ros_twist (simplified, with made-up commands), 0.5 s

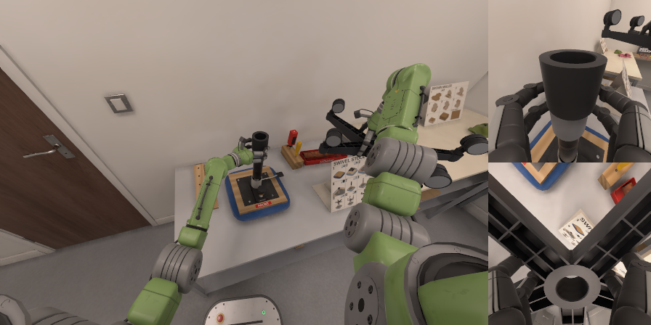R 583 -550 1122, 0 0 -100, 86 -51 0, 118, tips 17 -64 145, 18 70 144, -18 45 146, -18 -40 146. L 682 -137 1064, 63 -75 -21, -76 -65 0, 65, tips 18 42 146, 18 -38 146, -18 -38 146, -18 38 146. Base. Camera 118 -13 1552, 70 -7 -71, -10 -100 0

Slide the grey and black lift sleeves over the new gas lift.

right_twist: {linear: {x: 0.000, y: 0.000, z: 0.000}, angular: {x: 0.00, y: 0.00, z: 0.00}}
right_gripper: {position: 0.103}
right_thumb: {thumb_x: 0.000, thumb_y: 0.000, thumb_z: 0.000}
right_index: {index_x: 0.000, index_y: 0.000, index_z: 0.000}
right_middle: {middle_x: 0.000, middle_y: 0.000, middle_z: 0.000}
right_ring: {ring_x: 0.000, ring_y: 0.000, ring_z: 0.000}
left_twist: {linear: {x: -0.001, y: 0.001, z: -0.042}, angular: {x: 0.00, y: 0.00, z: 0.00}}
left_gripper: {position: 0.050}
left_thumb: {thumb_x: 0.000, thumb_y: 0.000, thumb_z: 0.000}
left_index: {index_x: 0.000, index_y: 0.000, index_z: 0.000}
left_middle: {middle_x: 0.000, middle_y: 0.000, middle_z: 0.000}
left_ring: {ring_x: 0.000, ring_y: 0.000, ring_z: 0.000}
cmd_vel: {linear: {x: 0.000, y: 0.000}, angular: {z: 0.000}}
